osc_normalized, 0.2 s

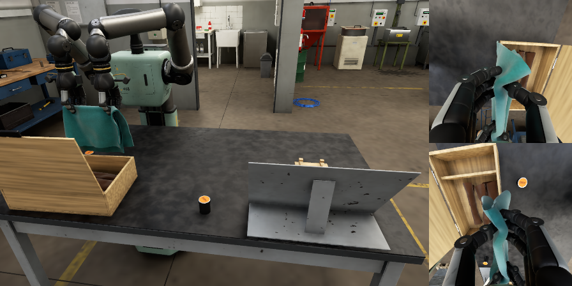R 528 -80 303, 5 1 -100, -100 -2 -5, 7, tips 0 -11 143, 23 7 145, 0 14 147, -23 7 145. L 525 70 301, 4 1 -100, 100 2 4, 8, tips 0 11 143, 23 -7 145, 0 -14 147, -23 -9 145. Base. Camera 1438 640 666, -87 -16 -46, -16 99 -3

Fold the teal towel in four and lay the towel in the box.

[-0.074, -0.037, -0.030, 0.005, 0.034, 0.011, 1.00, 0.000, 0.000, 0.000, 0.000, 0.000, 0.000, 0.000, 0.000, 0.000, 0.000, 0.000, 0.000, -0.080, -0.035, -0.029, 0.004, 0.033, 0.011, 1.00, 0.000, 0.000, 0.000, 0.000, 0.000, 0.000, 0.000, 0.000, 0.000, 0.000, 0.000, 0.000, 0.000, 0.000, 0.000]
